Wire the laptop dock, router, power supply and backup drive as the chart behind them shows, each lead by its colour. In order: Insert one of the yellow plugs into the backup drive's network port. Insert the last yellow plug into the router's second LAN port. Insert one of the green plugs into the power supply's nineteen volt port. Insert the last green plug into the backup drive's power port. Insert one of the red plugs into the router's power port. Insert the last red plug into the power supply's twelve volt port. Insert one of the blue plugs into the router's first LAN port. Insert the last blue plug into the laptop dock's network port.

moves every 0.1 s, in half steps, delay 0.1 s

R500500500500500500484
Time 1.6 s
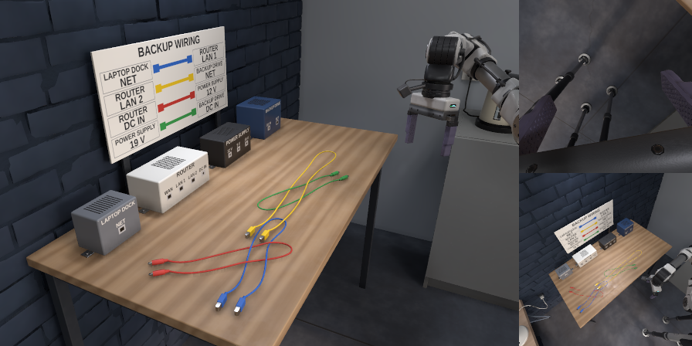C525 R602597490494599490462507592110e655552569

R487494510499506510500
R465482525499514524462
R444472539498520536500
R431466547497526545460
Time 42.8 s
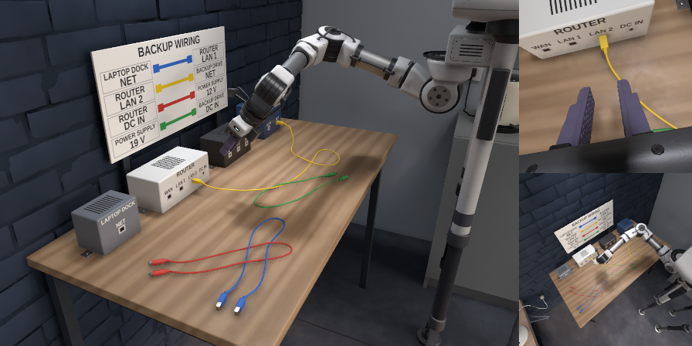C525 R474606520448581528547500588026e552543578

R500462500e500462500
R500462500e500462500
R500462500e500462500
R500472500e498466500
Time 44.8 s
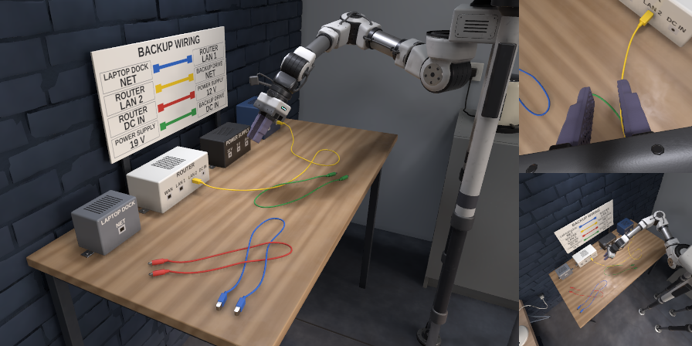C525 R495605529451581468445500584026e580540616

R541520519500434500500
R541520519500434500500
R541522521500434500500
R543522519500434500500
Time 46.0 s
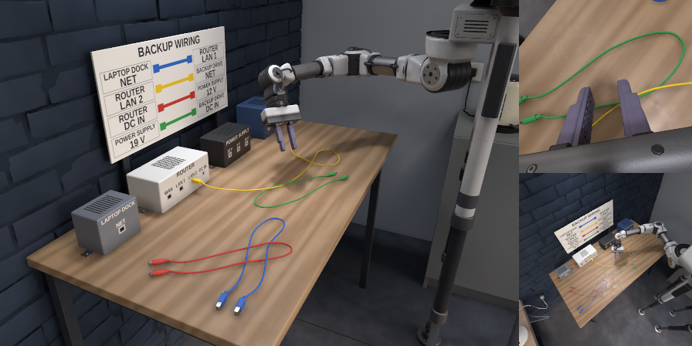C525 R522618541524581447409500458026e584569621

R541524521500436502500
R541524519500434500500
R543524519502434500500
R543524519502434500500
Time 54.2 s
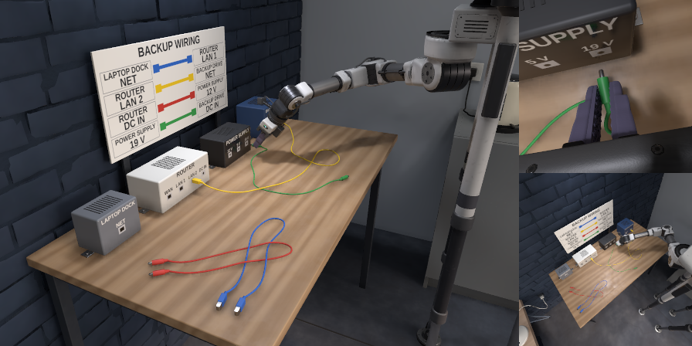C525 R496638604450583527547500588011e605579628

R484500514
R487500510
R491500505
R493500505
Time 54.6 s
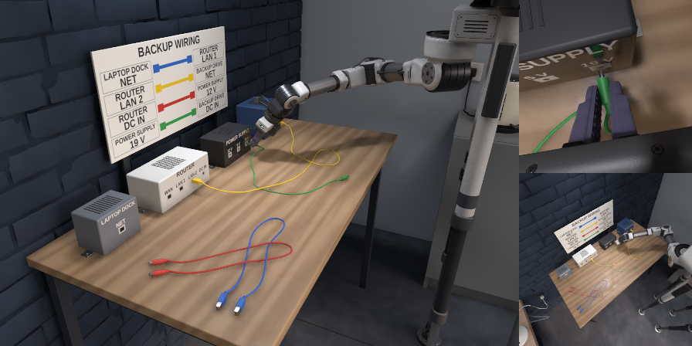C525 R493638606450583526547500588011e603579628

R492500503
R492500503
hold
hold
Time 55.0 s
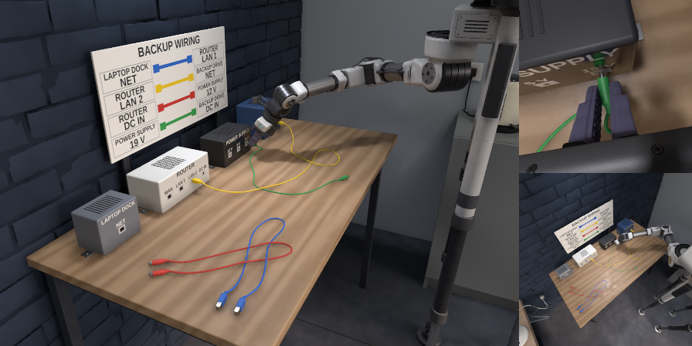C525 R492638607451583526547500588011e602578628

hold
R491498505
R485498508
R481500508
R479500511
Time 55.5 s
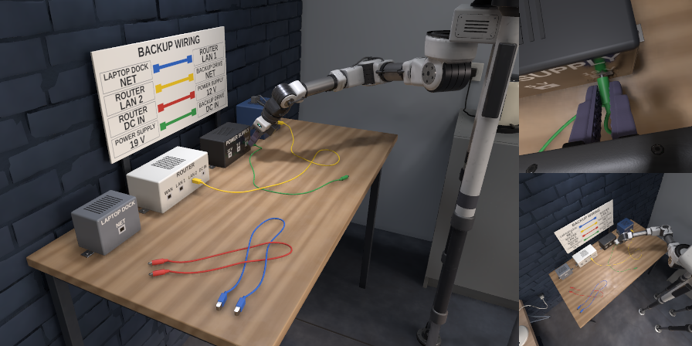C525 R490638607452583526548500588011e601578627

R481502510
R477504513
R475504513
hold
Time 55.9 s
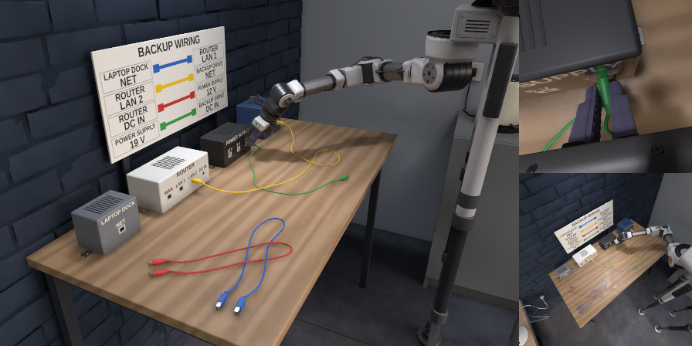C525 R490638608453584526548500588011e600578627

R477502513
hold
hold
hold
R485502508
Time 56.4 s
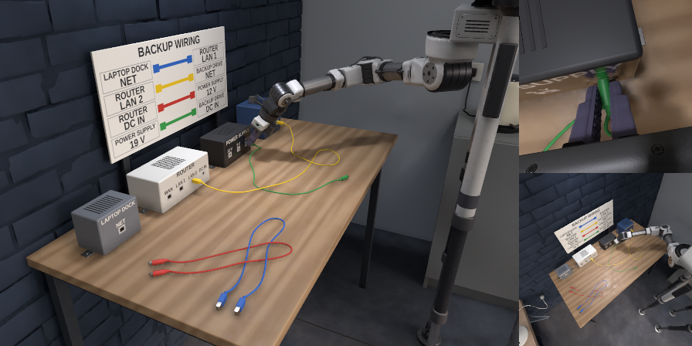C525 R490638608453585525547500588011e600578627

R492500503
R498500500
R502500500
R504500498
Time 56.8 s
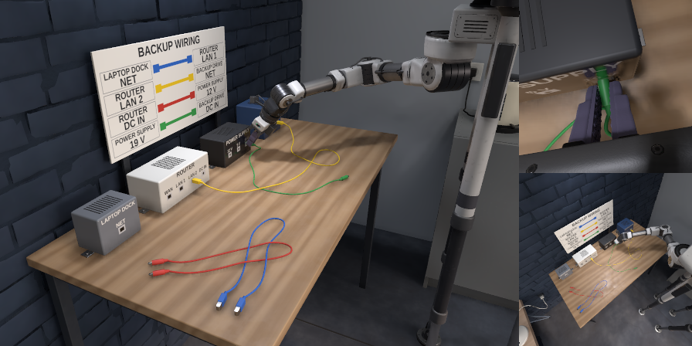C525 R490638608451583526547500588011e601579627

hold
hold
R504498498500500500515
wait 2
R504498498
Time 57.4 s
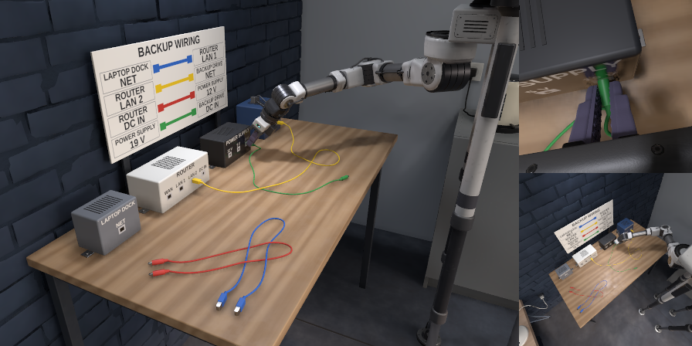C525 R490638608450582527547500588011e601579627

hold
hold
hold
hold
R511482495502498498500
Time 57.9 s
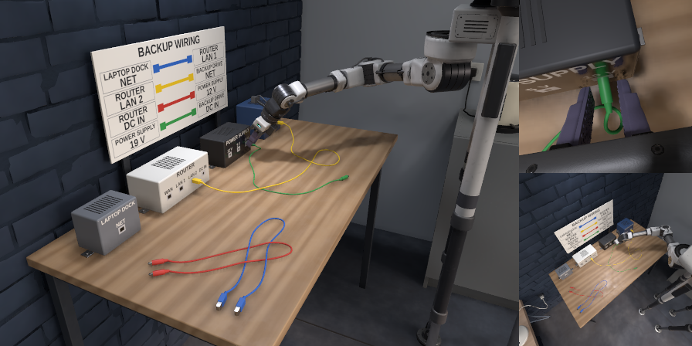C525 R490638607450583527547500588026e601579627

R525464487505492495500
R530462482514476486500
R530470478523460475500
R531478474528452468500
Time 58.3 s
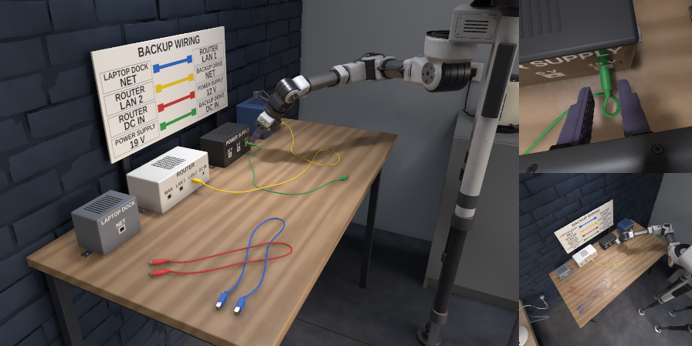C525 R495632605452584527540493592026e603573629

R533484470528450468500
R533488470524448469500
R533490470522448467500
R532492468522448467500
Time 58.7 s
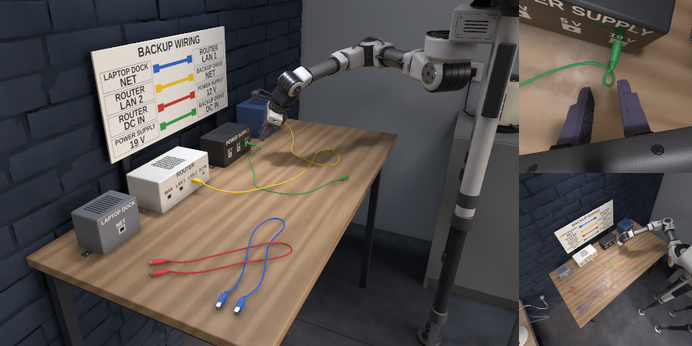C525 R501628599462588528499469595026e599560628

R534494466520446467500
R534494466518446468500
R532494468516446468500
R532496468516446468500
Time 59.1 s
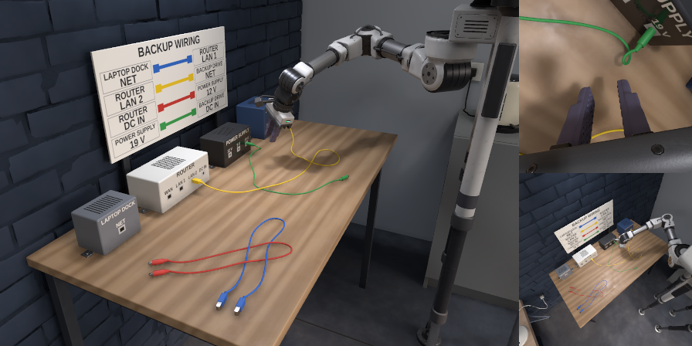C525 R509626591473592529454462580026e594549626

R532498466514446468500
R532498466512444466500
R532498468510444467500
R534498468508444467500
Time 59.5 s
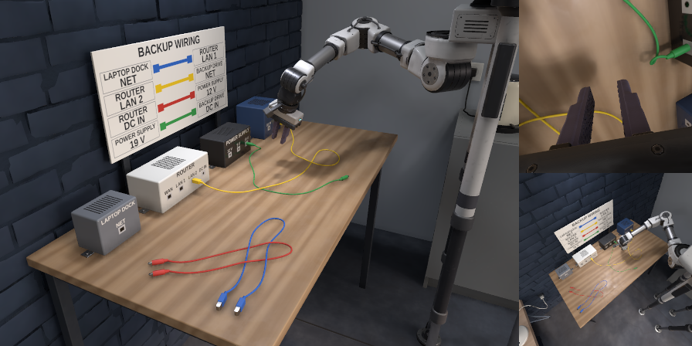C525 R516626583485594530414473544026e589542621

R534500466506444467503
R532500466506444467500
R532500468504444467500
R532502468502444466500
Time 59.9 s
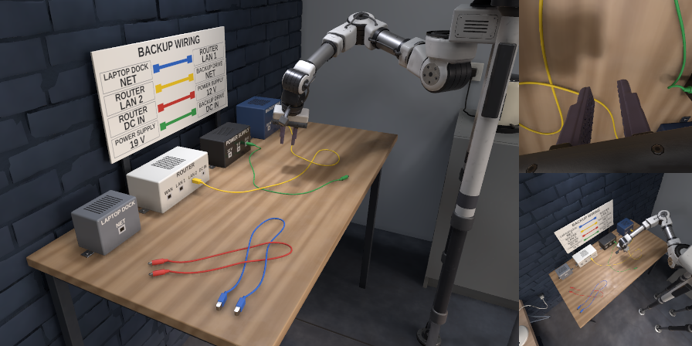C525 R523625576495595530401492508026e585539619

R534502466500444466503
R534502466498444466500
R534504468496446466500
R532506468496446466500
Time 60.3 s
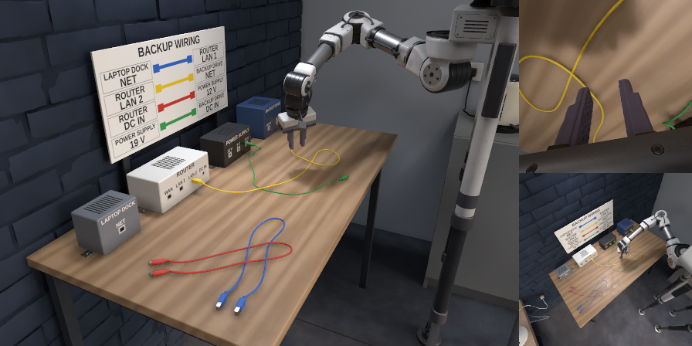C525 R530626569507595531408518466029e580538615

R532504468494444467500
R534504466492444467500
R534506468490446465500
R535508470488446465500
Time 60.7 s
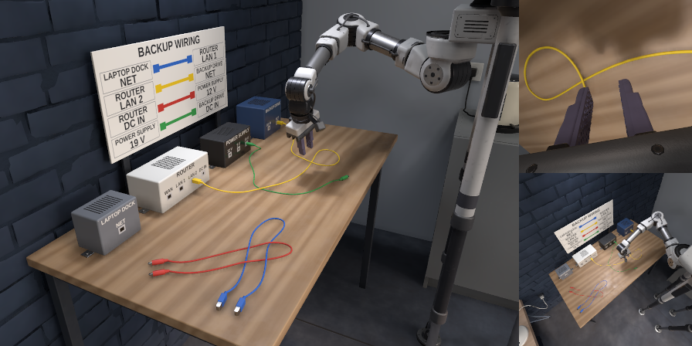C525 R537627562518593531437535431029e575540612

R535508470486446466500
R535508470486446466500
R535510470484446466500
R535512471482448466500
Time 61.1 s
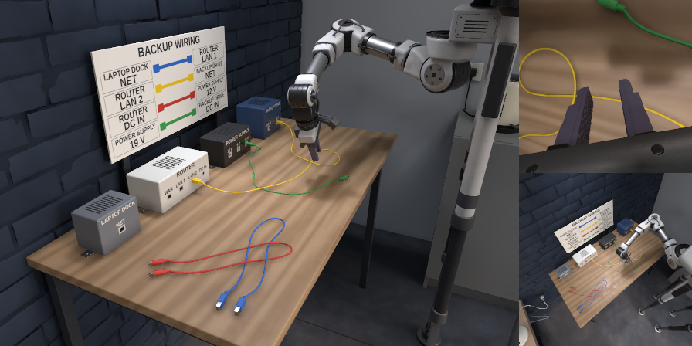C525 R546629554530590532486537408029e569546608

R537514473480448466500
R537516475478448466500
R535518477478452466500
R528520484480458470500
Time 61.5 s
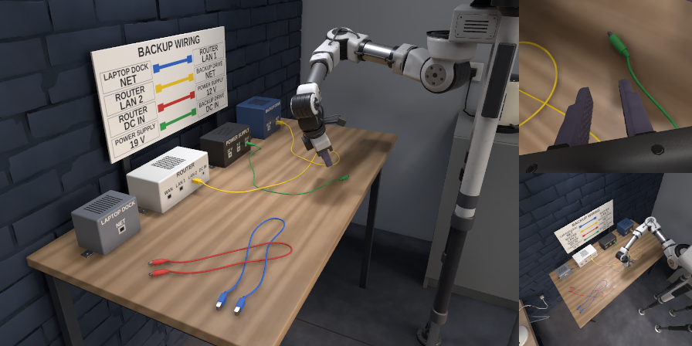C525 R553632549539587532526523406029e566551607

R523520491483466476500
R518516498486476482500
R510512501490484487500
R504506501495492495500
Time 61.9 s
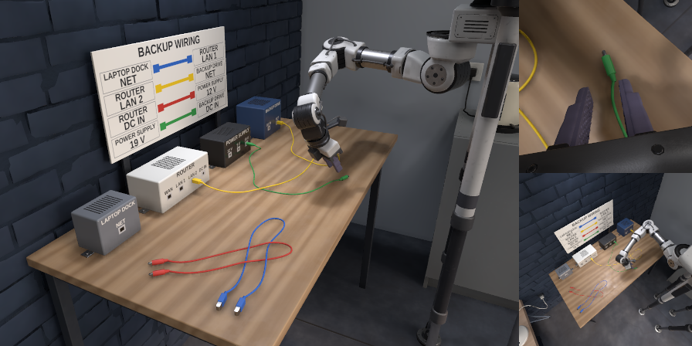C525 R558636546547583531552503415029e565558606

hold
R500500500500500500500
hold
R502502500
R508506503500496500500
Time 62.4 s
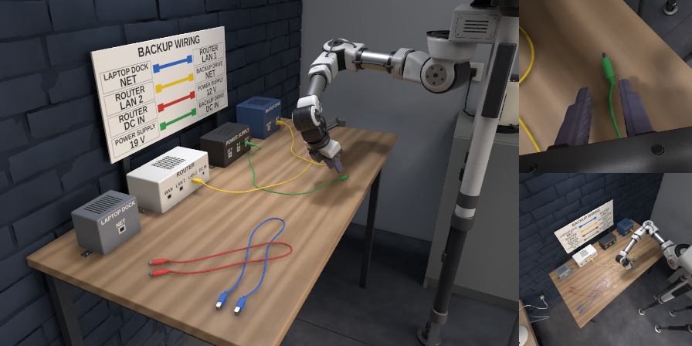C525 R558636547548582532555500417029e565559606

R515512506500494500497
R525522509500490500500
R532530512500488500500
R526530511500492500500
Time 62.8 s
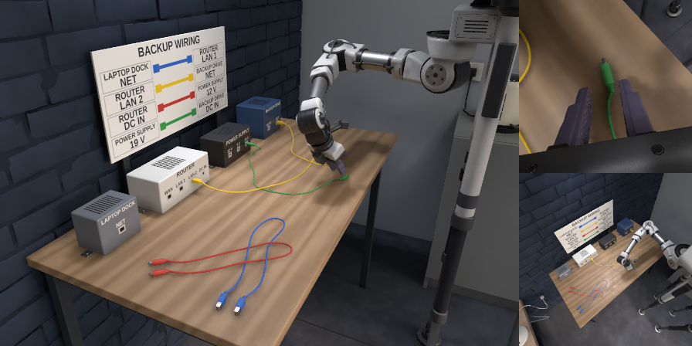C525 R562639548546582534559500419029e565560607

R515528508
R509522507
R505516505
R502508502
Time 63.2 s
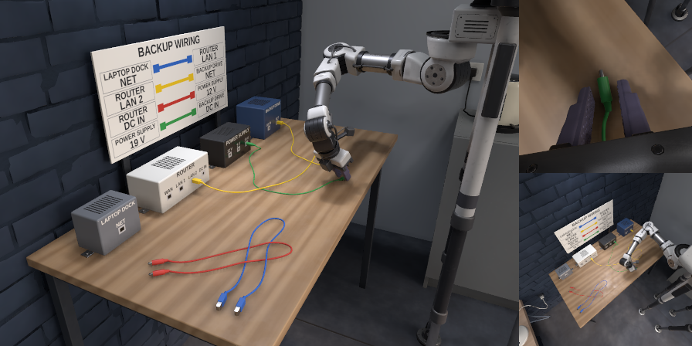C525 R566645550545582535562500421026e566563608

R500504500
R500502500500500500474
hold
hold
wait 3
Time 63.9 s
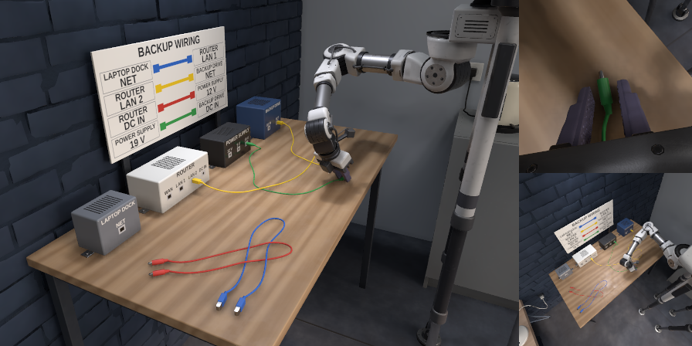C525 R566646550545582535562500421026e566563608

hold
hold
hold
hold
R500486500500502502500
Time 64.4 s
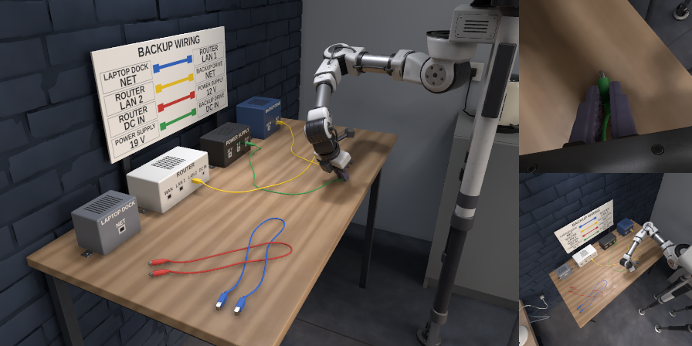C525 R566646550545582535562500421011e566563608

R500468500503508506500
R499452504512524519500
R495442511520540530500
R492440517522548534500
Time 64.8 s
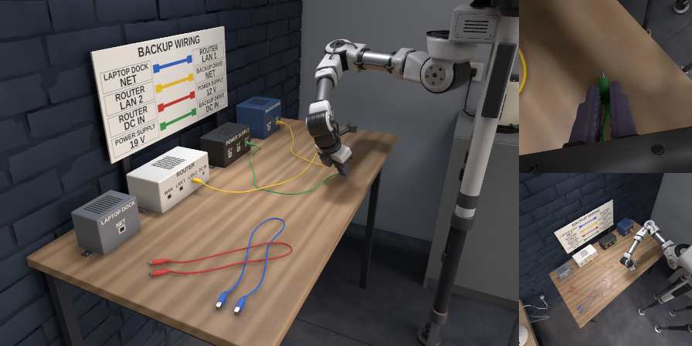C525 R566640550542584535555507417011e568559609

R491444525520550534500
R488448532518550534500
R485452538518550532500
R481458545518550532500
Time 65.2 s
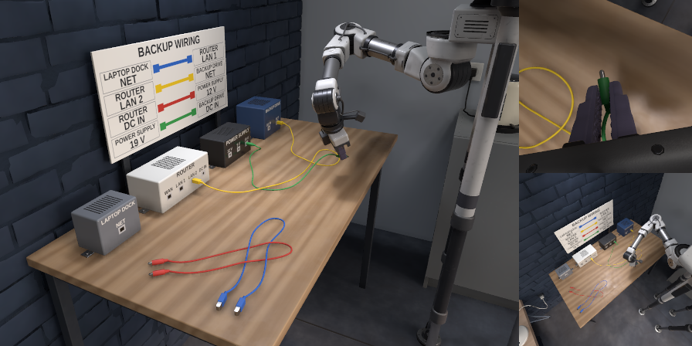C525 R564628556533588534516531406011e576545614

R480464547516550534500e556460525
R480468549512552535500
R478470551512552535500
R476474553510552533500
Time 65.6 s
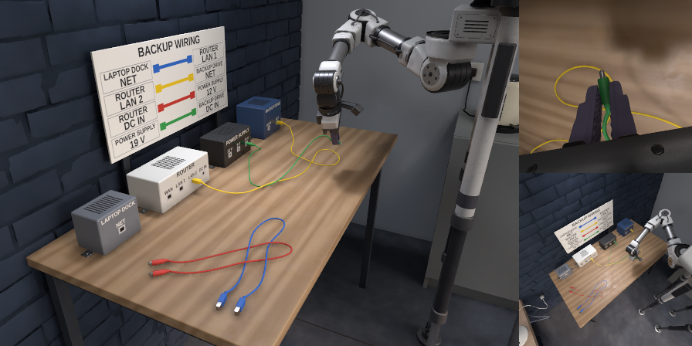C525 R560619566523591534471540413011e588536620

R475478556510552533500e561482521
R475482556508552533500e560514529
R475484556506552533500e558526529
R475488558504554534500
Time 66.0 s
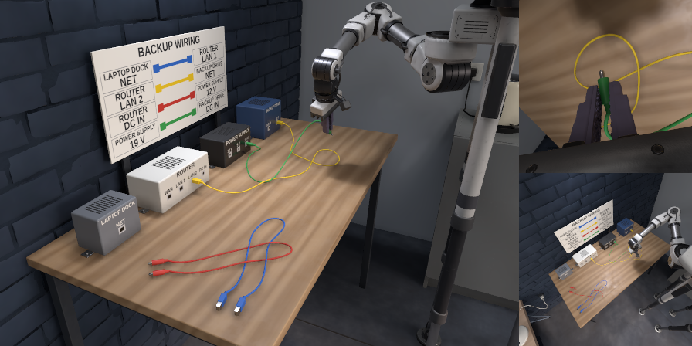C525 R554614579512594533427531440011e605535626

R475490558504554534500
R475490558502552534500
R473492558500552532500
R473496558498554532500
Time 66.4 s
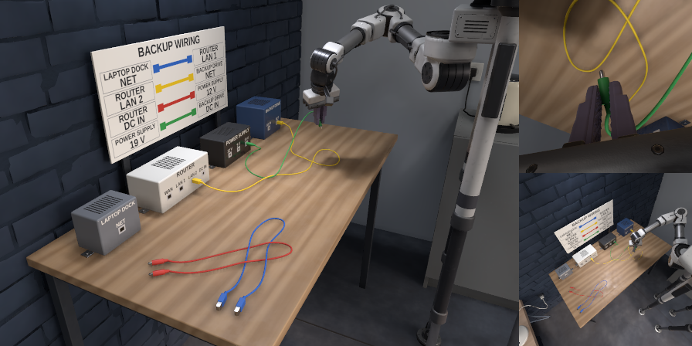C525 R549611590503594533405513471011e614535628

R473500558498554532500
R473502558496554533500
R473504556494552533500
R473504556492552533500e535536510
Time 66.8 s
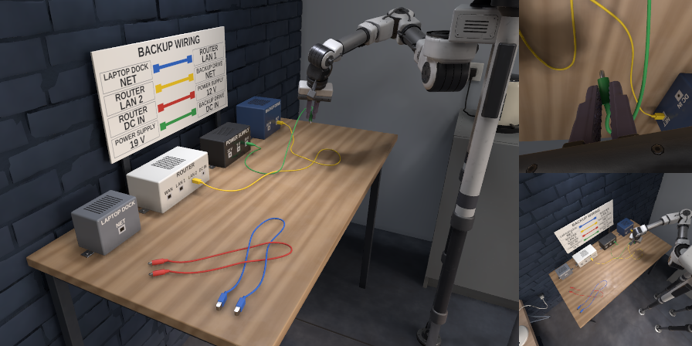C525 R543611603493595532401488512011e623538631

R473506558492554533500e531534508
R471510556490554531500e529522506
R471514556488552532500e525524505
R470516554486552532500
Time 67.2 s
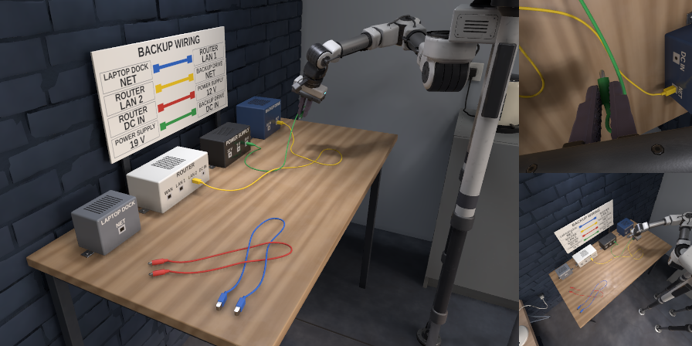C525 R537613617481593531423466555011e631546633

R472518554486552532500
R472522552484552532500
R470524550482552532500
R470528548480552531500
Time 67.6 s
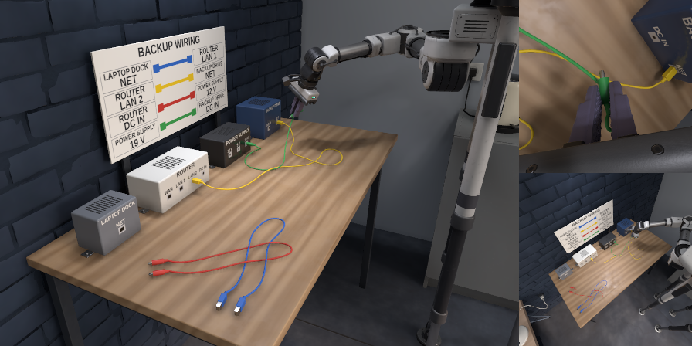C525 R531617628472591530455460580011e634554633

R471530546480550531500
R471536544478550531500
R473540540476550531500
R474544533475548529500
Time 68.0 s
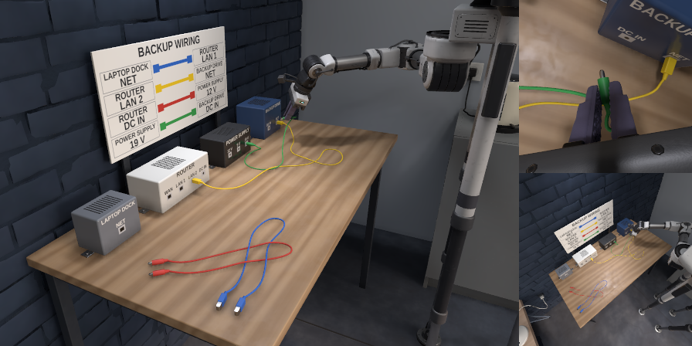C525 R525624638462588528499469595011e637567633

R475546529475546529500
R478542521477540525500
R484536514480532521500
R489526507488522514500
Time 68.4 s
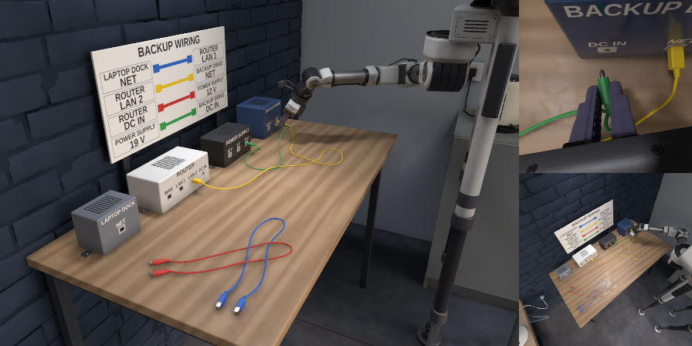C525 R520635645452584527539493592011e638586630

R494516503491514509500
R498508500
hold
hold
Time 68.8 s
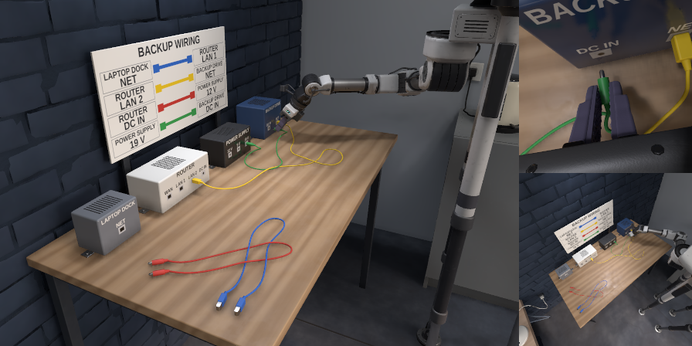C525 R518638646449582527547500588011e638589629

hold
R493498507
R486498514
R485498512
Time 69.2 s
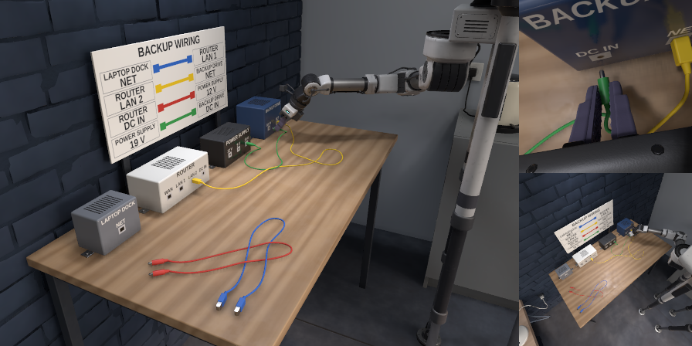C525 R517638647450582527547500588011e637589629

R489498507
R491498507
R491500505
R492500503
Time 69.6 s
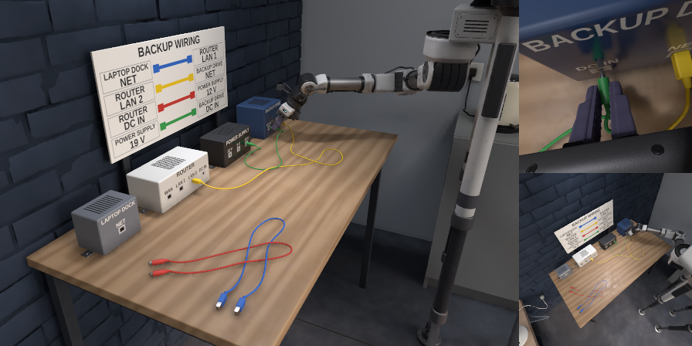C525 R515638648450582527547500588011e635588629

R494500503
hold
R496500502
hold
hold
